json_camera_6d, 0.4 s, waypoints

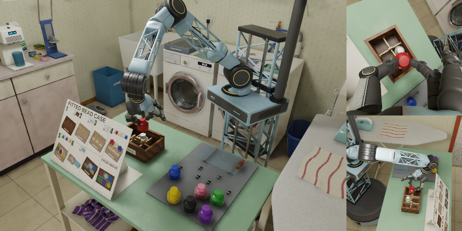R -143 16 1272, 1 49 87, 94 -30 16, 24, tips 0 -25 175, 30 100 174, 0 22 177, -30 94 176. Camera 1670, 1 -86 -51
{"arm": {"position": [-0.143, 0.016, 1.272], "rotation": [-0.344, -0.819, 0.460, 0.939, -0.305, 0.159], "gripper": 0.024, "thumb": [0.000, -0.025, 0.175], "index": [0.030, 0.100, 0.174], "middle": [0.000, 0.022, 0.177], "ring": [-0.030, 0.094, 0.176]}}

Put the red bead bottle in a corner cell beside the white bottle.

{"arm": {"position": [-0.199, -0.008, 1.343], "rotation": [-0.332, -0.826, 0.455, 0.943, -0.302, 0.139], "gripper": 0.010, "thumb": [0.000, -0.019, 0.173], "index": [0.030, 0.100, 0.175], "middle": [0.000, 0.013, 0.174], "ring": [-0.030, 0.094, 0.176]}}
